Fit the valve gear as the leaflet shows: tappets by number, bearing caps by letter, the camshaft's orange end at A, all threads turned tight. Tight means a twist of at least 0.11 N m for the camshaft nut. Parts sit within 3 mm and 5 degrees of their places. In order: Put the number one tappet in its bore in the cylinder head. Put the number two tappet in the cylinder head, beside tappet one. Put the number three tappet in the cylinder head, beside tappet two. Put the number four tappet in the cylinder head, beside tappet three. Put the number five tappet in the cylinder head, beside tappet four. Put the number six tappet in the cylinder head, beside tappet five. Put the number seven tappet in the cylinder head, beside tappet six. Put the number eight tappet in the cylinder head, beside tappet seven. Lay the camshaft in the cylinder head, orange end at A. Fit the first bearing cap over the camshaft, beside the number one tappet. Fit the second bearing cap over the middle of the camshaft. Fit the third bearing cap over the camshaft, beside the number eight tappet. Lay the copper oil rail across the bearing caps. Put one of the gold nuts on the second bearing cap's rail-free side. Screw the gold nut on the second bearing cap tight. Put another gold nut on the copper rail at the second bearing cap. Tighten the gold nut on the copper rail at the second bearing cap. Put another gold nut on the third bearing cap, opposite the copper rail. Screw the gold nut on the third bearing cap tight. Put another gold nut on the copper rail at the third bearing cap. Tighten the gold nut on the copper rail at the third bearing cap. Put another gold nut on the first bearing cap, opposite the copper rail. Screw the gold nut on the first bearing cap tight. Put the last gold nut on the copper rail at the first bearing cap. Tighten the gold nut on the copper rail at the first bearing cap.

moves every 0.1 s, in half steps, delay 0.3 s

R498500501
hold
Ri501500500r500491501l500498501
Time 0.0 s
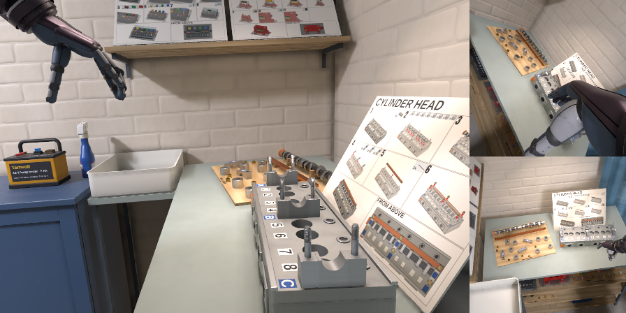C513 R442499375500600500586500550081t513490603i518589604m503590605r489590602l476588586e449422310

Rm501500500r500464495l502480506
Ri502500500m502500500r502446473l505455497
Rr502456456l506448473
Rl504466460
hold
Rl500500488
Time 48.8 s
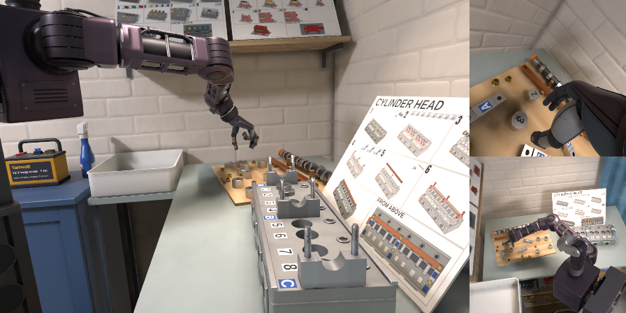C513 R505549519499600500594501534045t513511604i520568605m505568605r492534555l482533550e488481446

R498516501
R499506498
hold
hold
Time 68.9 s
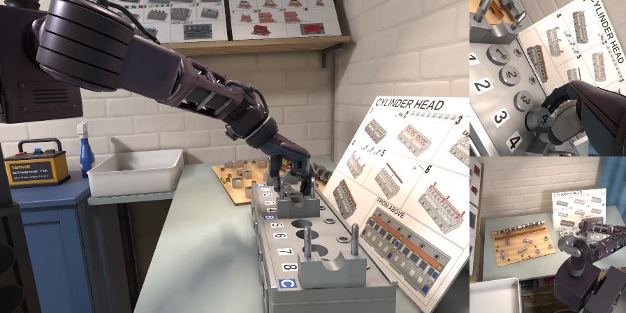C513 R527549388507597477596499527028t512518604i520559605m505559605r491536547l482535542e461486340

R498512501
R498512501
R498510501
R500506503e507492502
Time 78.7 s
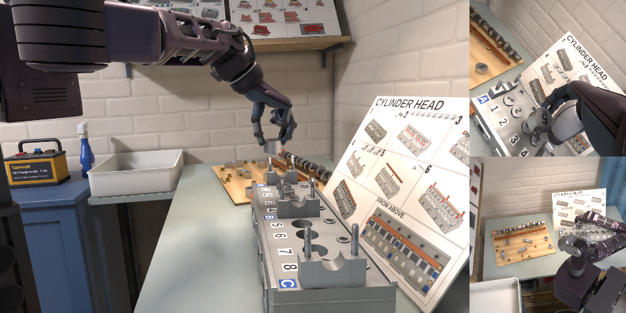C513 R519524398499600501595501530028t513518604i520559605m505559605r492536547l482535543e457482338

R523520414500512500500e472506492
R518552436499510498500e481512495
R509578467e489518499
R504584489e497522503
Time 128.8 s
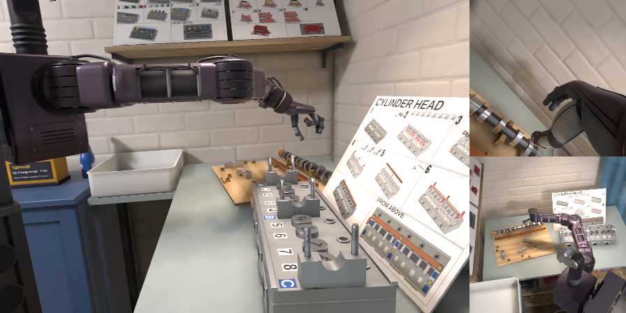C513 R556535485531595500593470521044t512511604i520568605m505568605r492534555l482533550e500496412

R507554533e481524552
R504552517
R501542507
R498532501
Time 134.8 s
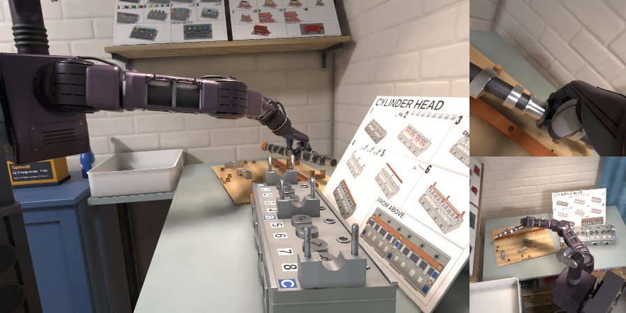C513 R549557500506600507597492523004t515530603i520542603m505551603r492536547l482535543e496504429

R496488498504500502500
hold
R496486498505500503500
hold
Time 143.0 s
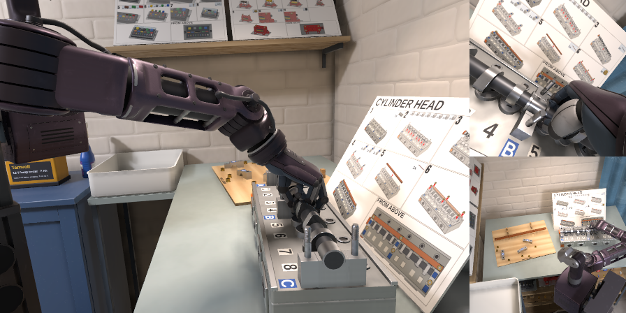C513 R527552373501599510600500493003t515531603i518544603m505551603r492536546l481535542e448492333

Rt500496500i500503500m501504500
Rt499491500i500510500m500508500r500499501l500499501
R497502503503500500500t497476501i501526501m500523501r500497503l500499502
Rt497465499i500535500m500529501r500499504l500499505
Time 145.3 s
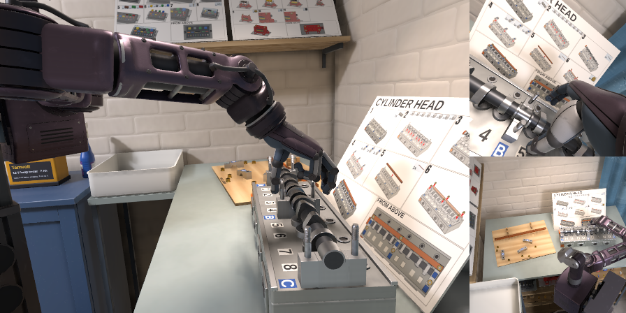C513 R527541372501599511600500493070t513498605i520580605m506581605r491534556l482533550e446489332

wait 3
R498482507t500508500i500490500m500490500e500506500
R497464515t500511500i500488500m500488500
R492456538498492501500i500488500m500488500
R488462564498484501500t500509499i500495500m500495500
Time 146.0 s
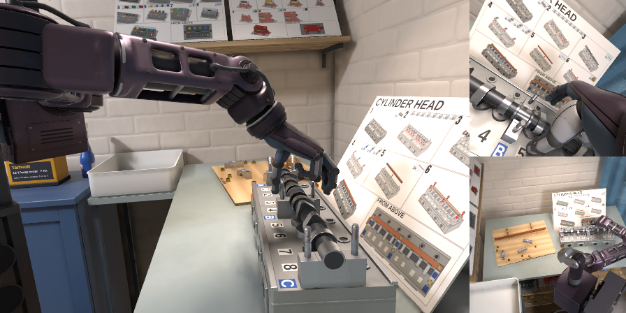C513 R527541372501599511600500493069t513498605i520580605m506580605r491534556l482533550e446489333

R484478591497474500500t500508500i500495500m500495500
R481494603497468500500t500503500i500496500m500496500
R479504610497466500500t500503500
R479508613500466500500t501509498i500495499m500496499r500500499l500500499
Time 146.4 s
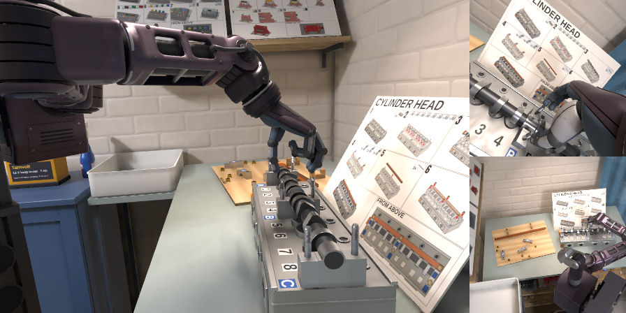C513 R525533381500599511600500500045t513511604i520568605m506568605r491534556l482533550e448488333

R479510613500466500500t500502500i500499500m500499500r501500500l501500500
R478510611500464500500t500509499i499495499m500495499r500500499l500500499e563518536
R478510611499464498500t499497501i500502501m500501501r500500501l501500500
R478510611499466498500i500502500
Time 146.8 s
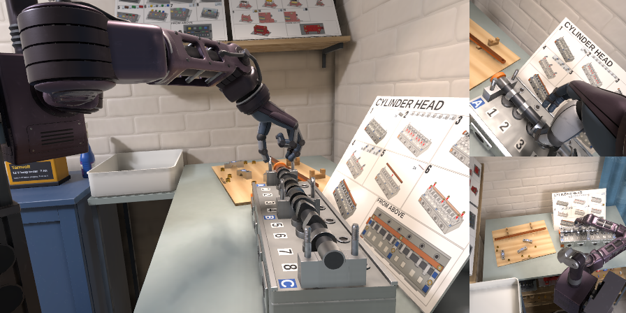C513 R521534403498600509597500524032t513518604i520562605m506563605r491534555l482533550e458488338

R476510613497466500500
R478510611499466498500t500497500
R478510611499464498500
R478510611499466498500
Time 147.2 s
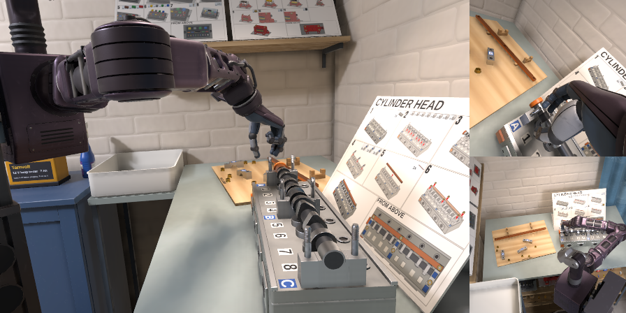C513 R516536426496600506588500548034t512517605i520563605m506563605r492534556l483533550e472491347

R478510611499466498500
R478510611499466498500
R478508611500464497500
R476508610500466497500
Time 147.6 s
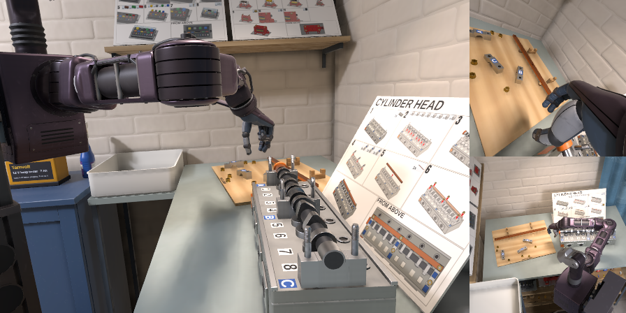C513 R512538449496600504573500568036t512515605i520564605m506564606r492534556l483533550e486494362

R476508610500466497500
R478508609499466498500
R476510610500466497500e518508601
R476510610502466499500
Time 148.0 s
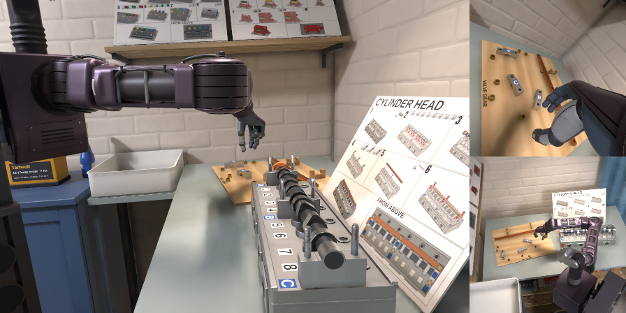C513 R508540472496600502554500584036t512515604i520564605m506564606r492534556l483533550e495498381

R477508607500466497500
R475508608500466497500
R476508610502466496500
R478510609502466496500
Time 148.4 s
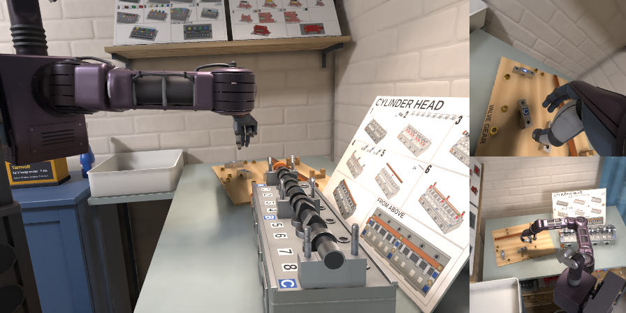C513 R503543494497600500532501595036t512515604i520564605m506564606r492534556l483533550e499500402

R477510604500466497500r500500499
R477512599502468499500
R482518585503472497500
R485528570503476497500
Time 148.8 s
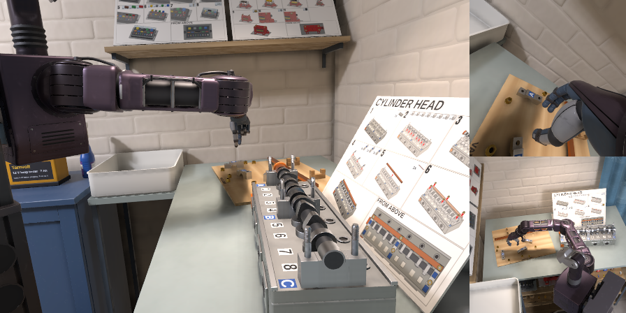C513 R499545517499600499507501600036t512515604i520564605m506564606r492534556l483533550e497503424

R489536550500484497500
R493538532
R496536517
R498528507502500499500
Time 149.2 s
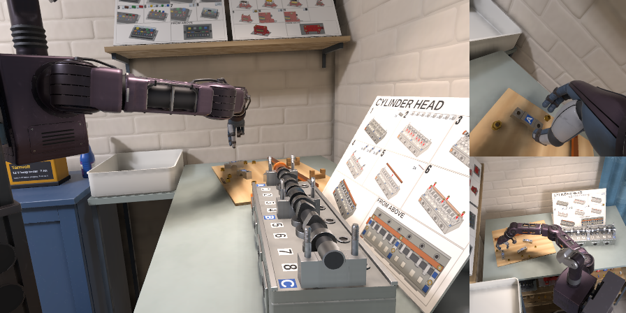C513 R495550534499600500488500599036t512515604i520564605m506564606r492534555l483533550e489506444

R498514501
hold
R497500500
hold
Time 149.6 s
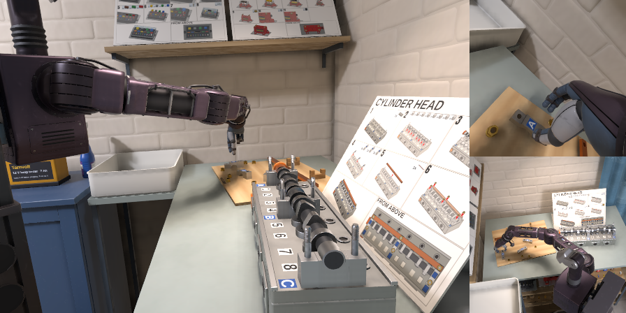C513 R495556537500600500486500599036t512515604i520564605m506564606r492534555l483533550e485509450

hold
hold
hold
R495498497
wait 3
R500510500
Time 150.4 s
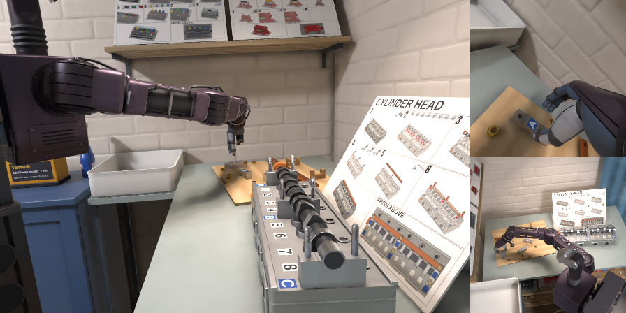C513 R494557537500600500486500599036t512515604i520564605m506564606r492534555l483533550e485510450

R502522499
R500528497
R499526498
R497526500e494508502
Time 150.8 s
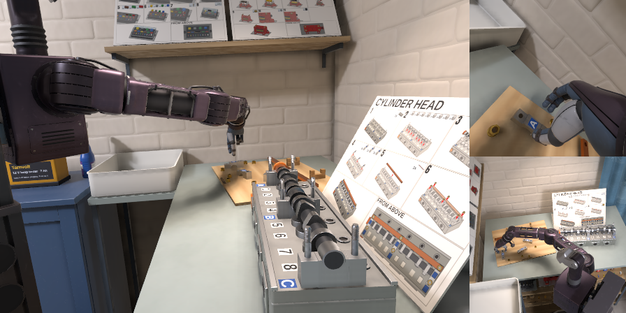C513 R495557537500600500486500599036t512515604i520564605m506564606r492534555l483533550e485510449

R496526501e494506505
R497520500
R497512500
R499504498
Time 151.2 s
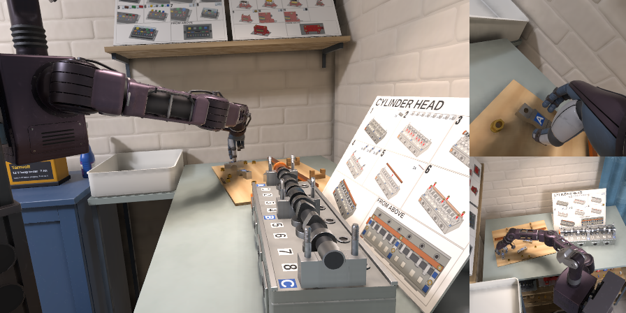C513 R495563536500600500486500599036t512515604i520564605m506564606r492534555l483533550e484513450

hold
R497500500
hold
hold
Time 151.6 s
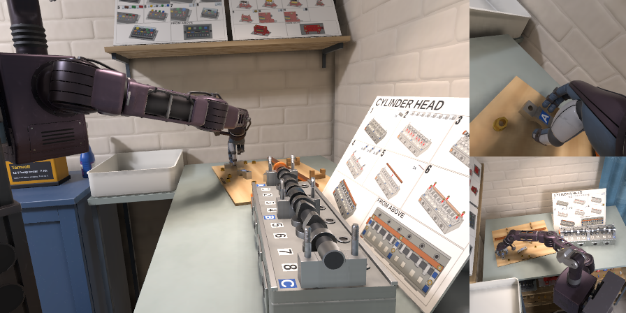C513 R495566537500600500486500599036t512515604i520564605m506564606r492534555l483533550e483514450

Rt500505500i500496500m500494500
hold
Rt500505500i500496500m500494500
Rt500504500i500496500m500494500
Rt500504500i500496500m500494500
Rt500504500i500496500m500494500
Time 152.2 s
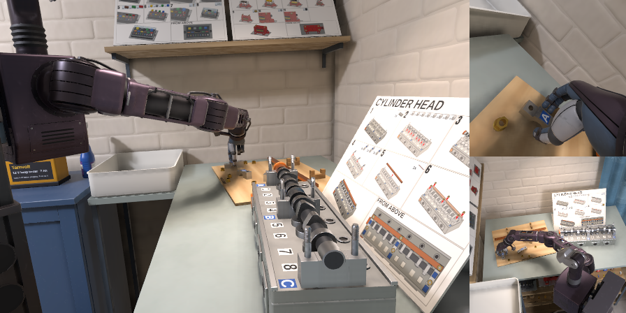C513 R495567537500600500486500599030t512518604i520561605m506559606r492534555l483533550e483514450

Rt500504500i500496500m500500499
Rt500505500i500496500
Rt500499500i500496500
Ri500498500
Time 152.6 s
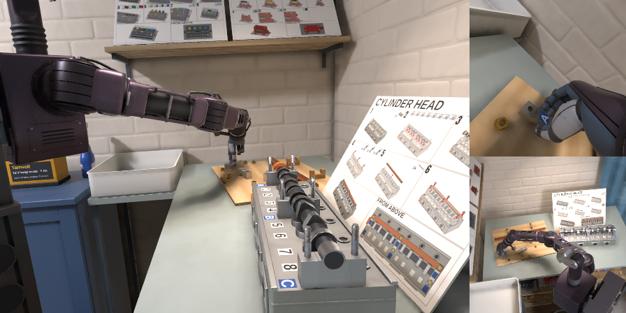C513 R495567537500600500486500599020t512522605i520556605m506553606r492534555l483533550e483514450

Rt501508498m500496499
Rt501516496i499495498m499493498r500500498l500500498
Rt502520494i499492497m499491497
Rr500500497l500500498
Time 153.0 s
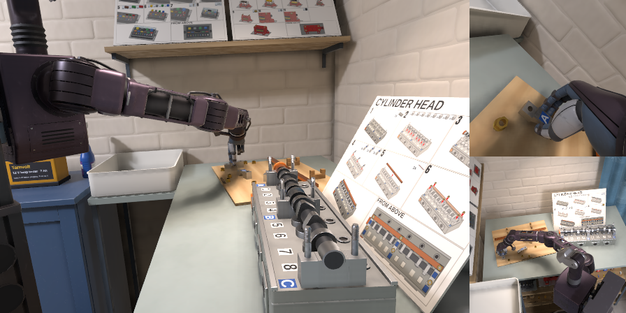C513 R495566537500600500486500599019t512522605i520553605m506555605r492534555l483533550e483514450

R497492500500502500500i499491497m500491497l500500498
R497478500500504500500r500500498
R499474498500512500500r500500498l501500498
R497482500500524500500
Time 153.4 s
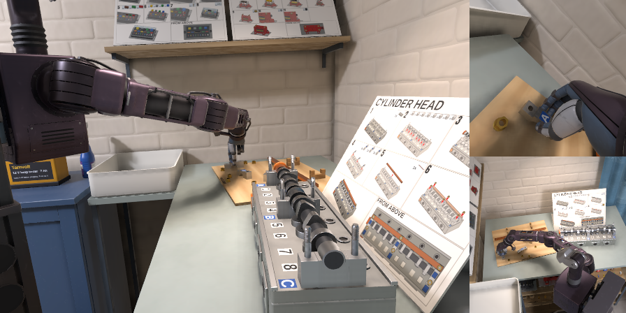C513 R495567537500600500486500599015t513525604i520553605m505553605r492533553l482533548e483514450

R497490500500532500500r500500498l500501498
R497492500500536500500
R497494500500536500500r500500498l500500498
R497494500500536500500
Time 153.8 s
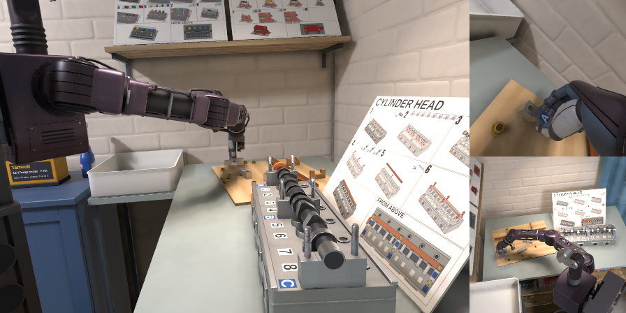C513 R495563536500600500495500600015t513525604i520553605m506553605r492533551l483533546e485512449

R497494500500536500500m499491496r500501498l500501499
R497496500502538499500
R496496501502536499500
R496496501500536500500e496488511
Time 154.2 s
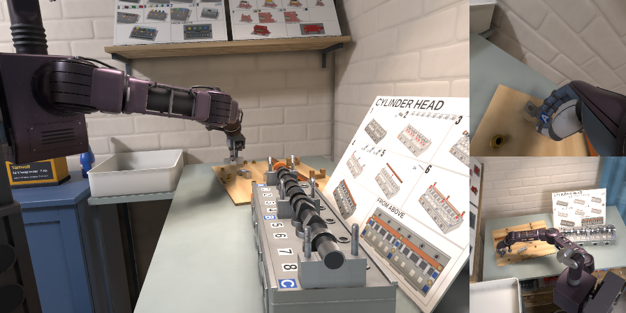C513 R495562536500600500521500598015t513525604i520553605m506553605r492533549l482533544e486510447

R497496500500536500500r499501499l500501499
R497494500500536500500
R497494500500536500500
R497494500500536500500
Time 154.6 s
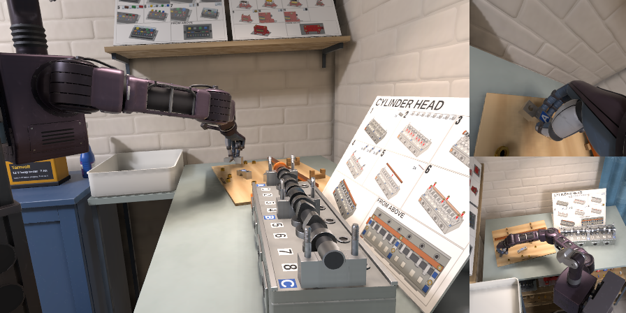C513 R495562536500600500545500589015t513525604i520553605m505553605r492534548l482535543e486509448

R497496500499536498500
R496496501499536498500
R497496500500536500500
R496496501500536500500
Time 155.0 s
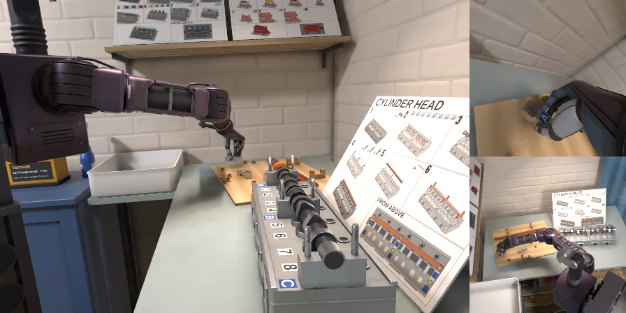C513 R495561536500600501567500575015t513525604i520553605m505553605r491535547l482535542e484508451

R496500498500536500500e480494526
R494500499500536500500
R497502500499534498500e476486530
R497506500499532498500e474484532
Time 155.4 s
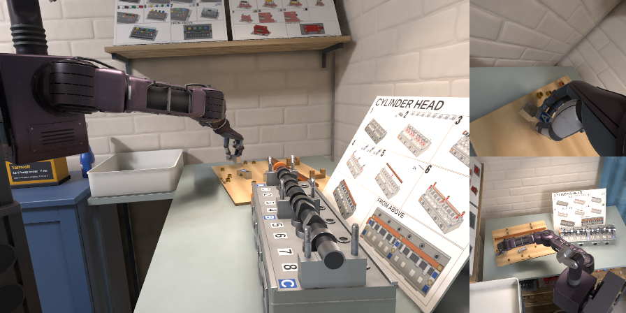C513 R495560537500600500584500555015t513525604i520553605m505553605r491535547l482535542e481508455

R497510500500524500500
R497518500500512500500e486498514
R499518498e494498508
hold
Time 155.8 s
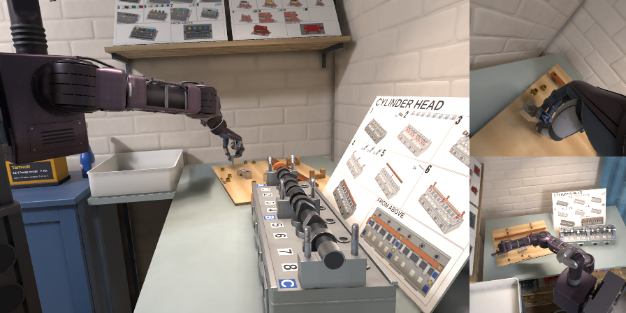C513 R495561537500600500595500533015t513525604i520553605m505553605r491535547l482535542e476506461

hold
Rt500517494r500501500
hold
hold
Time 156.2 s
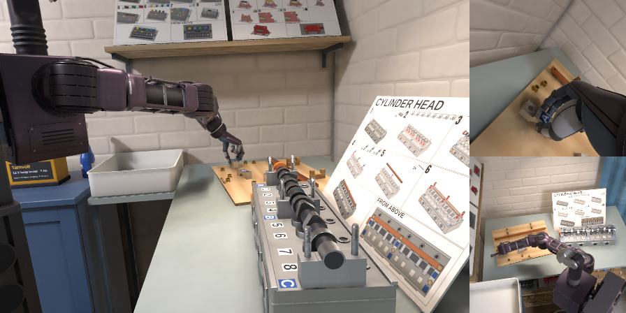C513 R495565537500600500596500527015t513525604i520553605m505553605r491535547l482535542e474506463

R498500501496500498500
R498502504492500496500
R497506503
R496510501497500497500
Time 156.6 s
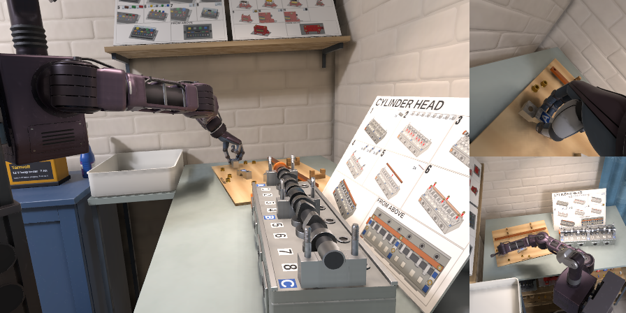C513 R495564536500600500596500528015t512525604i520553605m505553605r491536547l482535542e474506463

R499510498
hold
hold
R497500500t502518494i498493498m500491496
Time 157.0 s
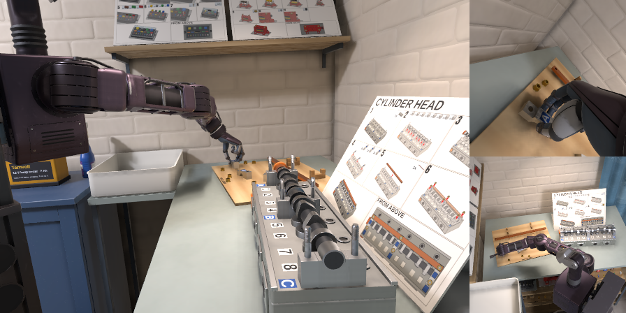C513 R495566537502600496596499527015t512525604i520553605m505553605r491536547l482535542e472507465

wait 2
Rt501509498i500496499m499495498
Rt500499500i501500500m499500500
Rt500498500i501502500m500502500
Rt500496500i500504500m500504500
Rt500491500i500510500m500510500r500500501l500499501
Rt501491500r500497503l501497503
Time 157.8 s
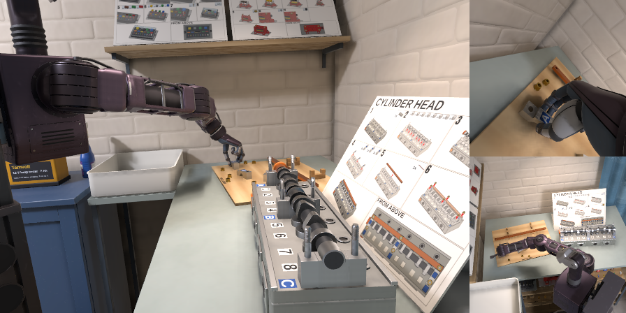C513 R495567537502600496596499527017t512524605i520553605m505554605r491536547l482535542e471507465

Rt501494500i500506500r500498505l500499503
Rt501498500m500502500r500499503l501499505
Rr500500502
Rr500501503l500499503
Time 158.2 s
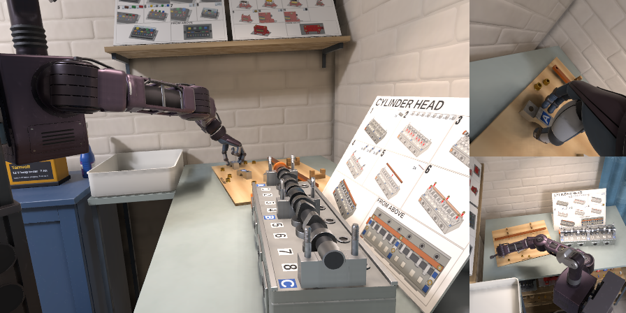C513 R495567537502600496596499527035t512516605i520563605m505563605r491534549l482533544e471507465

R498492501500498500500l500499502
R498478501500496500500r500501503l500500502
R497474500500488500500r500500502e515476490
R497482497501476502500
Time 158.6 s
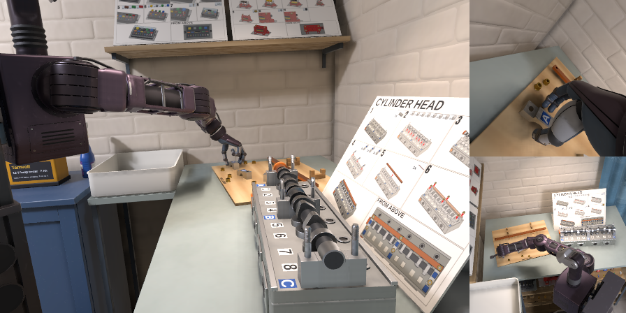C513 R495567537502600496596499528036t512515605i520563605m505564605r492534553l482533548e471507465

R497492497501468502500
R499494498501466502500
R498494501500464500500
R497494500500464500500
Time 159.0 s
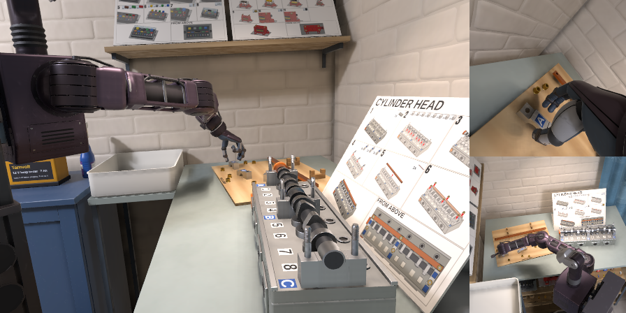C513 R495563537502600497592499539036t512515605i520563605m505564605r492534555l482533550e474504463

R499494498501464502500
R499494498501464502500
R497496500501464502500
R497496500501466502500
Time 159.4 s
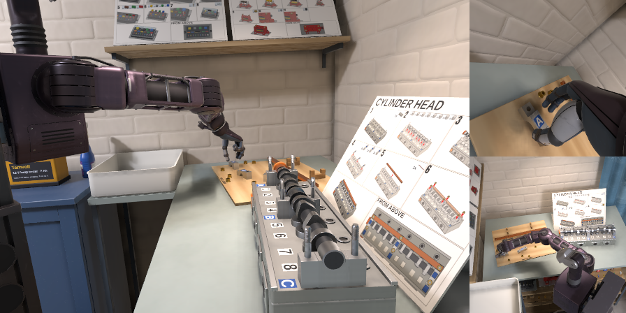C513 R495562537503600498579499561036t512515605i520563605m505564605r492534555l482533550e480503458

R499496498501466502500e514492483
R497494500500464500500
R497494500500464500500
R497494500501464502500
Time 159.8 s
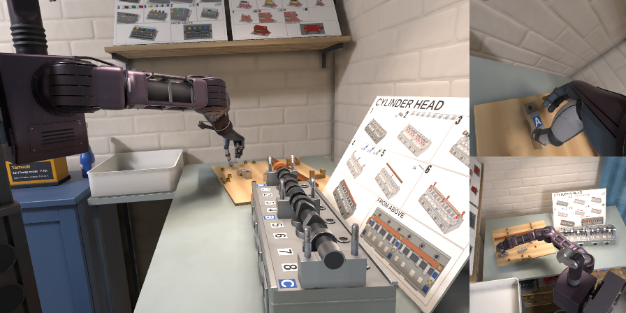C513 R495561537502600499561500579036t512515605i520563605m505564605r492534555l482533550e484503453

R497496500501464502500
R499496498501466502500
R497494500500466500500
R497494500500464500500
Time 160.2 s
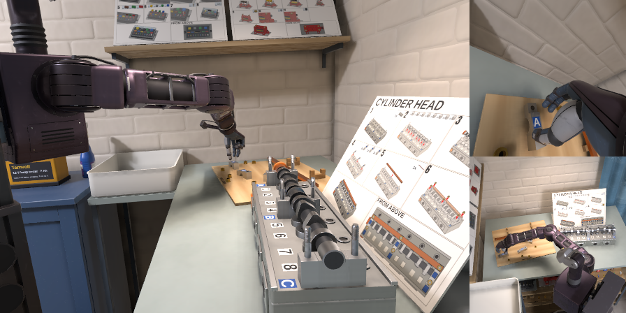C513 R495560537502600500539500592036t512515605i520563605m505564605r492534555l482533550e486502450

R497494500500464500500
R497496497498464501500
R497496497498464501500
R497496500500464500500
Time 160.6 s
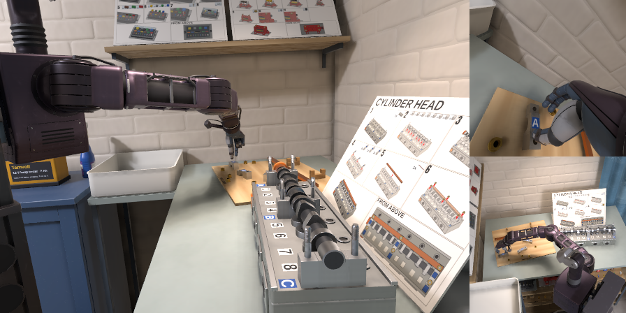C513 R495560537501600500514500599036t512515605i520563605m505564605r492534555l482533550e487503448

R497494500500464500500
R497496500500464500500
R497496500500472500500
R497498500500484500500
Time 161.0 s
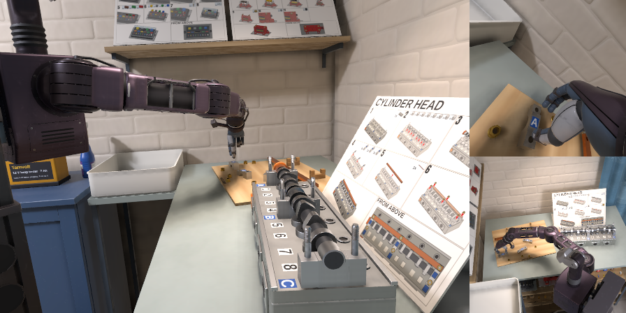C513 R495559537501600500489500599036t512515605i520563605m505564605r492534555l482533550e486506449

hold
R497498500
hold
R497500500t500494500i500506500m500506500
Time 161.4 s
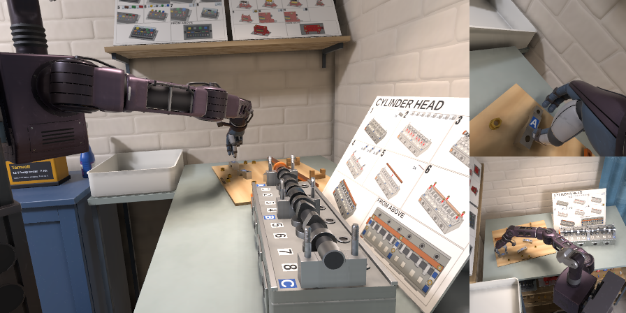C513 R495558537500600500473500596036t512515605i520563605m505564605r492534555l482533550e483507452

R497510497500498500500t500482500i500518500m500518500
R497522497t500476498i500525499m500525500
R497528497500498500500i500519499
R497528500
R497528500
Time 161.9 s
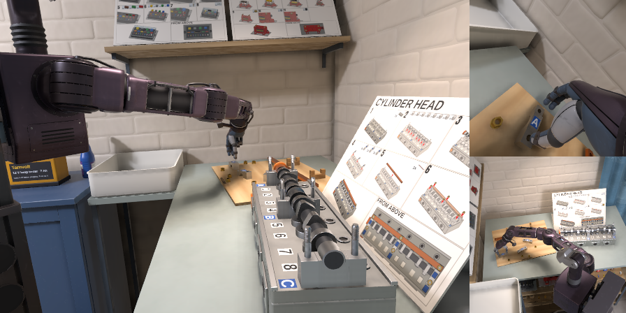C513 R495560536500600500472500596058t512504605i520575606m505575606r492534555l482533550e483508452

R497526500499500498500t500498500
R499520498
R497512500
hold
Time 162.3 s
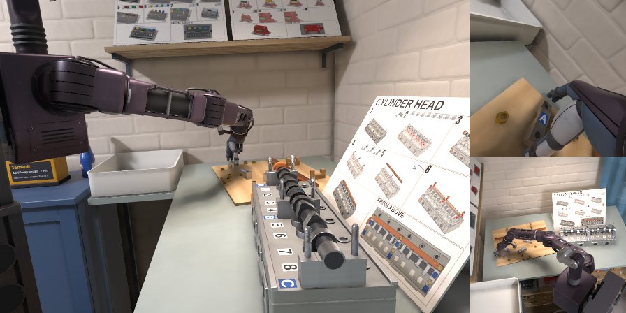C513 R495566536500600500471500596081t512490603i520589604m505590605r492534555l482533550e482511453

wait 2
Rt500510502i500495501m500495500
hold
Ri500494501m500495500
Rt500505500i500495500m500495500
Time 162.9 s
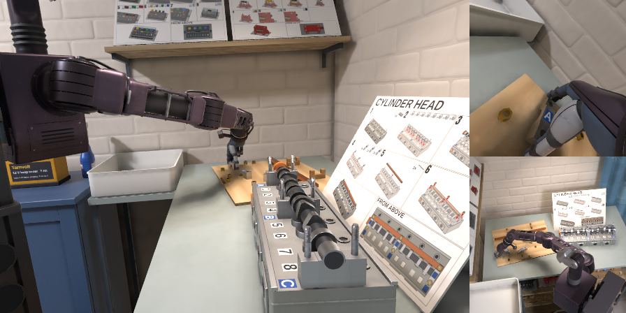C513 R495569536500600500471500596081t512489603i520589604m505590605r492534555l482533550e480513454

Rt500498500i500497500m500495500
Ri500501500m500495500
Rt500504500i500499500m500499500
Rt500515501i500495501m500497500r500500499l500500499
